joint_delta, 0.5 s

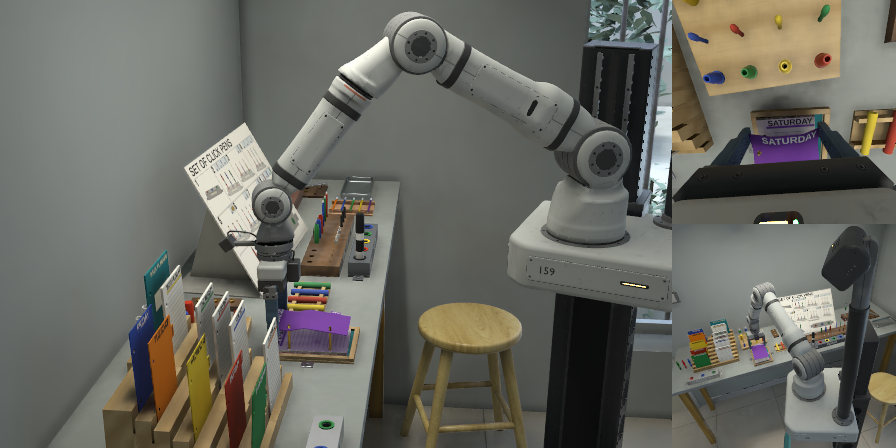R joints 54 53 89 4 38 11, 416 -475 836, 3 4 -100, -93 -36 -4, 94. Torso joints 554. Base. Camera 1723 303 1531, -85 -43 -32, -45 89 0

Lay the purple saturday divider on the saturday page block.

R500514505505470499499 B500500500
